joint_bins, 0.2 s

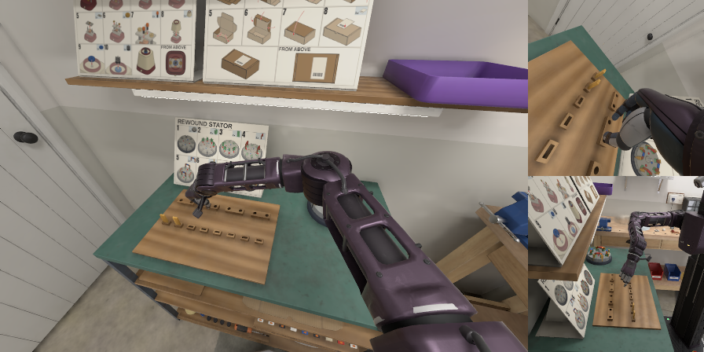R joints 92 5 -103 81 64 -48 25, 555 140 967, 22 -14 -97, 52 85 0, 13, tips 12 22 104, 13 57 105, 6 37 62, -9 34 55, -18 33 50. Torso joints 686. Base. Head -7 39. Camera 136 -12 1417, 77 -10 -63, -13 -99 0

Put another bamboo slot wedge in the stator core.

118 98 136 93 132 129 100 40 128 128 128 128 128 128 128 128 128 128 128 128 128 128 128 132 128 128 128 128 128
